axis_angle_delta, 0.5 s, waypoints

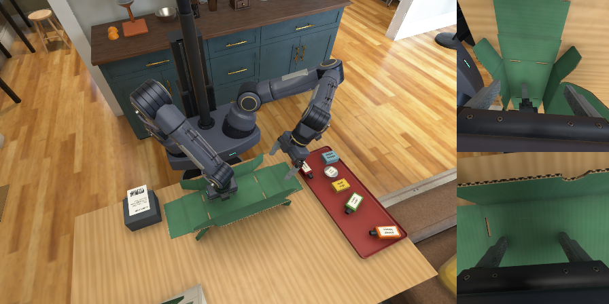R 382 -62 17, -19 0 -98, 1 100 0, 90. L 412 168 151, -1 -46 -89, 100 -1 0, 110. Base. Camera 849 -153 901, -60 17 -78, 35 93 -6

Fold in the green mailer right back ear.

right position: 0.4 0.1 -0.1; rotation: -0.53 0.66 -0.54 0.1; gripper: 9.0
left position: 0.0 -0.1 -0.1; rotation: 0.93 0.37 0.09 0.8
base: 0.0 0.0 0.0
